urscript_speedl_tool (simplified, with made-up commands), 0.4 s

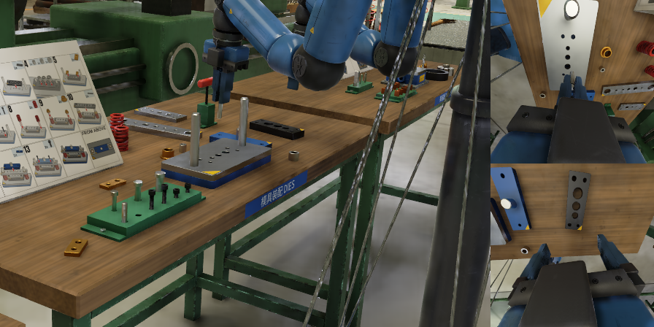R 168 369 1911, -5 100 7, 36 -4 93, 94. L -30 360 1615, -5 100 8, -79 -9 61, 9. Base. Camera 529, 2 30 95, 100 -7 0

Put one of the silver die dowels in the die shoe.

right: speedl(in_tool([0.000, 0.000, 0.000, 0.00, 0.00, 0.00]), a=5)
right: rq_move(0)
left: speedl(in_tool([-0.111, 0.027, 0.149, 0.20, 0.08, -0.15]), a=5)
left: rq_move(254)
set_base([0.000, 0.000, 0.000])
